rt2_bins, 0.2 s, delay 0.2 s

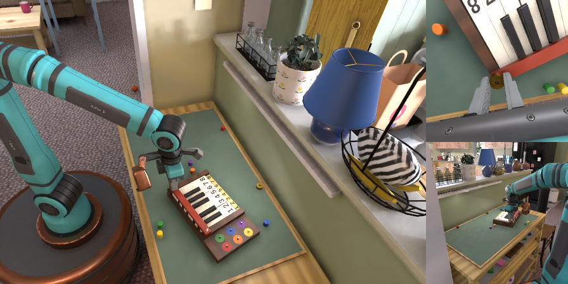R 523 65 77, 0 0 -100, 63 -78 0, 22. Camera 805 -502 863, -19 70 -68, 95 31 5

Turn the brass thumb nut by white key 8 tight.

0 128 128 128 128 128 117 212
